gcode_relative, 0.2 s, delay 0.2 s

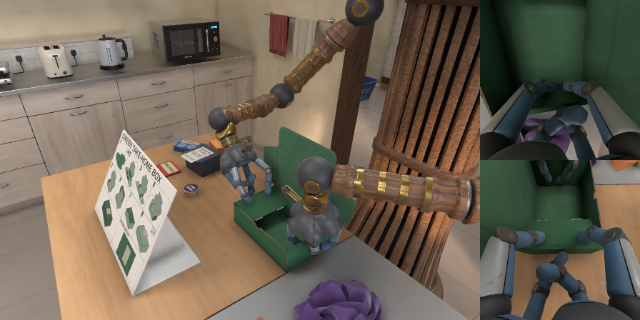R 620 -137 865, -4 66 -75, 71 -51 -49, 7, tips 0 -53 178, 57 0 179, 0 -26 113, 7 2 165. L 596 127 841, -21 -9 -97, -68 -70 22, 0, tips 0 23 183, 23 -2 183, -4 28 110, 3 -13 165. Base. Camera 1096 554 1487, -46 -74 -50, -85 53 -1

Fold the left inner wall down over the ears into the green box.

T1 G91 G1 X-1.2 Y-0.5 Z-2.6 A-9.4 B2.3 C0.5 S8.5
T1 M100 (index) -3.1 -1.9 0.6
T1 M100 (ring) -3.3 -3.4 0.7
